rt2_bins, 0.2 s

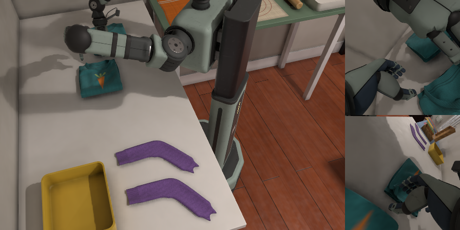R 474 62 70, 8 -11 -99, -61 78 -14, 46, tips 12 10 105, 18 69 106, 3 69 106, -10 70 102. L 567 145 74, 9 -8 -99, -73 67 -12, 49, tips 12 -9 104, 18 -70 105, 3 -70 105, -11 -71 102. Base. Camera -325 983 1001, 29 -58 -76, -89 -45 0

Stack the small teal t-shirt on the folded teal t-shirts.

0 123 134 124 139 136 126 96 128 128 128 128 128 128 128 128 128 128 128 128 120 134 124 136 136 127 96 128 128 128 128 128 128 128 128 128 128 128 128 128 128 128
